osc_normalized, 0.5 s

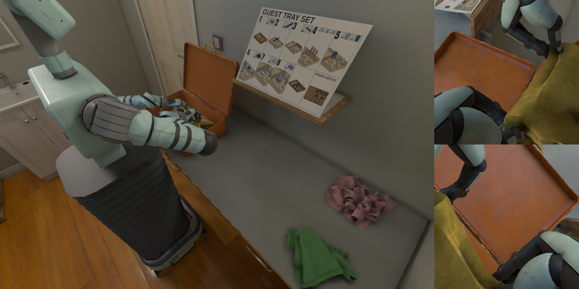R 422 -12 161, 49 0 -87, 87 5 48, 1, tips 9 27 104, 18 39 105, 3 42 107. L 422 113 161, 48 0 -88, -78 46 -43, 0, tips 22 -37 102, 18 -50 106, 7 -46 104. Base. Camera -32 -741 836, 43 55 -72, 74 -67 -7

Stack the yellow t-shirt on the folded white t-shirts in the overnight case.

[-0.177, 0.004, -0.240, -0.004, 0.234, 0.007, 1.00, 0.000, 0.000, 0.000, 0.000, 0.000, 0.000, 0.000, 0.000, 0.000, -0.178, 0.001, -0.241, -0.001, 0.232, 0.006, 1.00, 0.000, 0.000, 0.000, 0.000, 0.000, 0.000, 0.000, 0.000, 0.000, 0.000, 0.000, 0.000]
